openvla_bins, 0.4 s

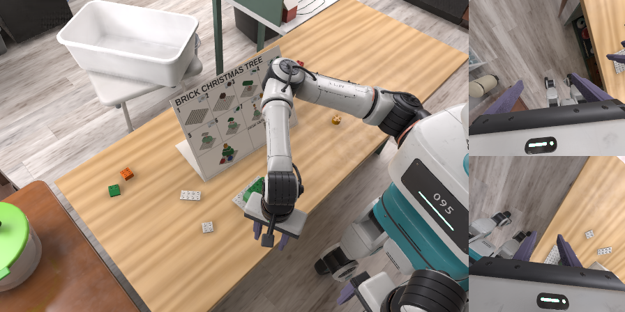R 90 211 886, 0 57 82, -90 -35 25, 54. L 242 328 640, 0 58 82, -43 -74 52, 128. Base. Camera 1001, 0 -58 -82

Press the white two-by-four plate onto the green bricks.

128 128 128 128 128 128 107 127 128 128 128 128 128 255 151 126 83
